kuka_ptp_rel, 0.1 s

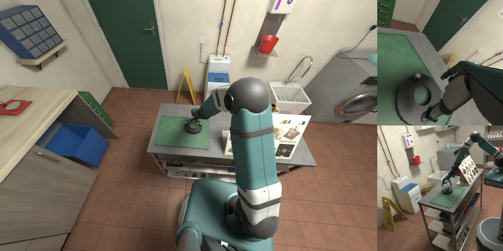R joints -30 38 112 -7 0, 536 297 88, 0 -1 -100, 86 51 0, 62, tips 15 -5 124, 15 99 125, 6 44 74. Torso joints 705. Base. Camera 9 193 796, 55 15 -82, 27 -96 0

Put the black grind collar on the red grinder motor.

PTP_REL {A1 -0.07, A2 0.12, A3 0.01, A4 -0.14, A5 0.05}
GRIP(61.8)
